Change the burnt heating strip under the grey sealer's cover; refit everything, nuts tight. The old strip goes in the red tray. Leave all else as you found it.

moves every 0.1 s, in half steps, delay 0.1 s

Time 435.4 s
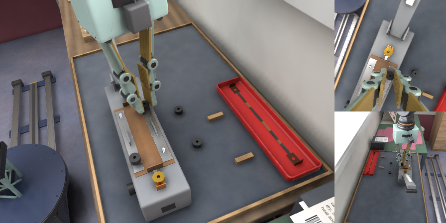C546 R477589346500600500586500551018e420402361

R500500500500580500500
R500500500500582500500
R500500500500582500500
R500500500500582500500
R500500500500582500500
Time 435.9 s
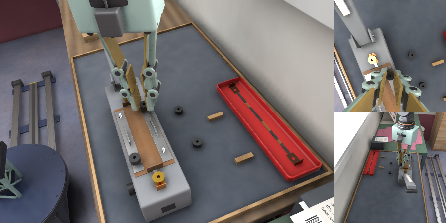C546 R477589346500600500598500478018e420402361

R500500500500580500500
R500500500500580500500
R500500500500582500500
R500500500500582500500
R500500500500582500500
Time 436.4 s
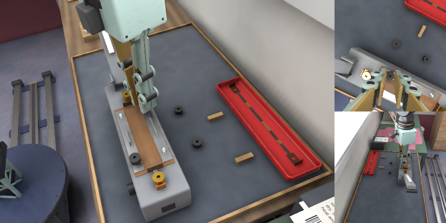C546 R477589346500600500556500417018e420402361

R500500500500582500500
R500500500500582500500
R500500500500580500500
R500500500500580500500
R500500500500582500500
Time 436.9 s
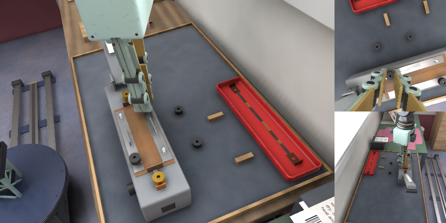C546 R477589346500600500484500401018e420402361

R500500500500582500500
R500500500500582500500
R500500500500580500500
R500500500500580500500
R500500500500582500500
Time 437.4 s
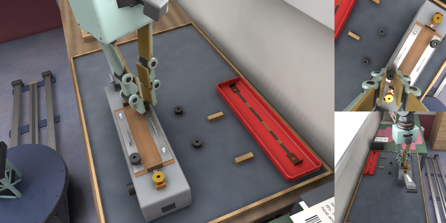C546 R477589346500600500421500439018e420402361

R500500500500582500500
R500500500500582500500
R500500500500582500500
R500500500500582500500
R500500500500580500500
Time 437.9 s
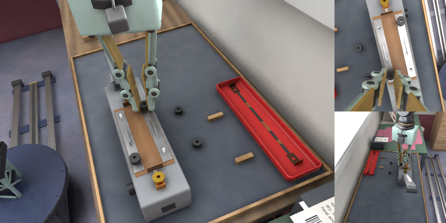C546 R477589346500600500401500510018e420402361

R500500500500580500500
R500500500500582500500
R500500500500582500500
R500500500500582500500
R500500500500582500500
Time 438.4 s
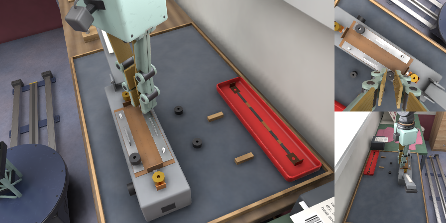C546 R477589346500600500434500575018e420402361

R500500500500582500500
R500500500500580500510
R500500500500560500500
R500500500500528500500
hold
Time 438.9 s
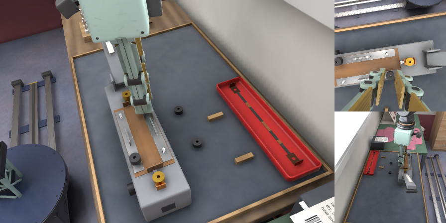C546 R477589346500600500498500600028e420402361

hold
R500500500500478500500
R500500500500446500500
R500500500500424500500
R500500500500418500500
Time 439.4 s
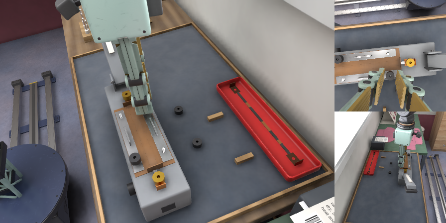C546 R477589346500600500483500599028e420402361

R500500500500418500500
R500500500500420500500
R500500500500420500500
R500500500500418500500
R500500500500418500500
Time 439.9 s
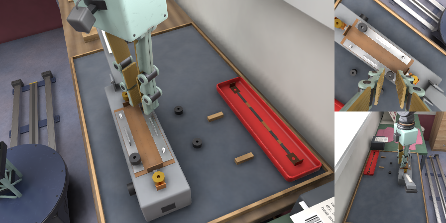C546 R477589346500600500420500561028e420402361

R500500500500418500500
R500500500500420500500
R500500500500420500500
R500500500500418500500
R500500500500418500500
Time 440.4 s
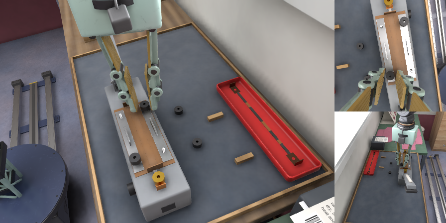C546 R477589346500600500401500490028e420402361

R500500500500418500500
R500500500500418500500
R500500500500420500500
R500500500500420500500
R500500500500418500500
